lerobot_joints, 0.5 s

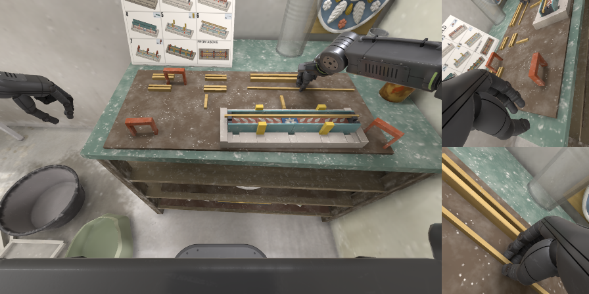R joints 103 44 -119 78 76 -42 47, 661 -281 764, 0 0 -100, 100 -2 0, 4, tips 13 28 105, 20 45 105, 5 45 105, -8 34 55, -18 33 50. L joints 127 94 -111 116 109 -71 -23, 409 359 881, 0 0 -100, -70 71 0, 15, tips 12 -25 105, 20 -53 106, 5 -53 105, -9 -34 55, -18 -33 50. Torso joints 525. Base. Head 0 56. Camera 124 1 1183, 56 0 -83, 0 -100 0
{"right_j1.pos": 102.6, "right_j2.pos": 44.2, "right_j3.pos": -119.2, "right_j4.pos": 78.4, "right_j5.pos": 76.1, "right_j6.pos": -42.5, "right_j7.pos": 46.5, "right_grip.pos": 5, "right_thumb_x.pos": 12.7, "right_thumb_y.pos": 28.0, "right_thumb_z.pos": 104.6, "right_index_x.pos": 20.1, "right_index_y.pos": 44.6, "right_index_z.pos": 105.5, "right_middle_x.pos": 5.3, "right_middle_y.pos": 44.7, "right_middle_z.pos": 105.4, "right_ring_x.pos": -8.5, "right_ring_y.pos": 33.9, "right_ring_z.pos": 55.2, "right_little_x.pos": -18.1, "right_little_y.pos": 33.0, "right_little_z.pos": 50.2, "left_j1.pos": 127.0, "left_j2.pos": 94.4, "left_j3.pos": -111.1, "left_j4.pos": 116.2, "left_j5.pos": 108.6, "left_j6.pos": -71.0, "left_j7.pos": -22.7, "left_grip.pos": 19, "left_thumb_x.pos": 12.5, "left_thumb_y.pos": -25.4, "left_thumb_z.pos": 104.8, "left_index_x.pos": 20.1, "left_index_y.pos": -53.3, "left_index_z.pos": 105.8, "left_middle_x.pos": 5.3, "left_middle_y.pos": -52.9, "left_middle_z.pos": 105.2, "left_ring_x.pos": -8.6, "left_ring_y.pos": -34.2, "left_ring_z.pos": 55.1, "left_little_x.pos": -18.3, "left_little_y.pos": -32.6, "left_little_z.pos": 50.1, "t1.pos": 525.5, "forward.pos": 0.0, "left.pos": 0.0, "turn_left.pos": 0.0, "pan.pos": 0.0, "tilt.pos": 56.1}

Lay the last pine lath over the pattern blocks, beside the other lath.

{"right_j1.pos": 105.0, "right_j2.pos": 45.2, "right_j3.pos": -118.3, "right_j4.pos": 80.1, "right_j5.pos": 77.1, "right_j6.pos": -45.1, "right_j7.pos": 45.6, "right_grip.pos": 0, "right_thumb_x.pos": 13.7, "right_thumb_y.pos": 42.8, "right_thumb_z.pos": 99.7, "right_index_x.pos": 18.8, "right_index_y.pos": 39.2, "right_index_z.pos": 103.3, "right_middle_x.pos": 5.0, "right_middle_y.pos": 37.9, "right_middle_z.pos": 102.1, "right_ring_x.pos": -8.4, "right_ring_y.pos": 33.9, "right_ring_z.pos": 50.9, "right_little_x.pos": -17.0, "right_little_y.pos": 33.0, "right_little_z.pos": 46.8, "left_j1.pos": 127.0, "left_j2.pos": 94.5, "left_j3.pos": -111.0, "left_j4.pos": 116.3, "left_j5.pos": 108.6, "left_j6.pos": -71.1, "left_j7.pos": -22.7, "left_grip.pos": 19, "left_thumb_x.pos": 12.5, "left_thumb_y.pos": -25.0, "left_thumb_z.pos": 104.8, "left_index_x.pos": 20.1, "left_index_y.pos": -53.4, "left_index_z.pos": 105.8, "left_middle_x.pos": 5.3, "left_middle_y.pos": -53.4, "left_middle_z.pos": 105.2, "left_ring_x.pos": -8.7, "left_ring_y.pos": -34.3, "left_ring_z.pos": 54.6, "left_little_x.pos": -18.1, "left_little_y.pos": -32.6, "left_little_z.pos": 50.2, "t1.pos": 525.5, "forward.pos": 0.0, "left.pos": 0.0, "turn_left.pos": 0.0, "pan.pos": 0.0, "tilt.pos": 56.0}
